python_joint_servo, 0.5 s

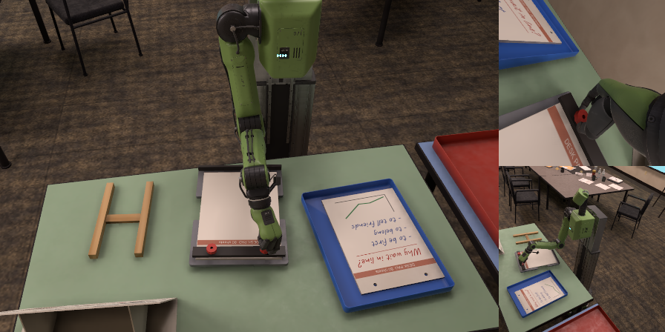R joints 13 -8 93 -70 -31, 556 -93 60, 7 -18 -98, 89 45 -2, 10, tips 9 31 123, 18 67 124, 6 44 69, -10 40 61. Torso joints 724. Base. Camera 1312 -162 1170, -70 2 -71, 4 100 -1
arm.servo_j([0.231, -0.142, 1.618, -1.214, -0.546])
arm.gripper.move(0.010)
arm.move_thumb(0.009, 0.031, 0.123)
arm.move_index(0.018, 0.067, 0.124)
arm.move_middle(0.006, 0.044, 0.069)
arm.move_ring(-0.010, 0.040, 0.061)
torso.move(0.724)
base.move(0.000, 0.000, 0.000)

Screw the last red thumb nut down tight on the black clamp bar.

arm.servo_j([0.229, -0.102, 1.620, -1.202, -0.010])
arm.gripper.move(0.000)
arm.move_thumb(0.026, 0.077, 0.094)
arm.move_index(0.026, 0.018, 0.094)
arm.move_middle(0.006, 0.044, 0.064)
arm.move_ring(-0.010, 0.042, 0.057)
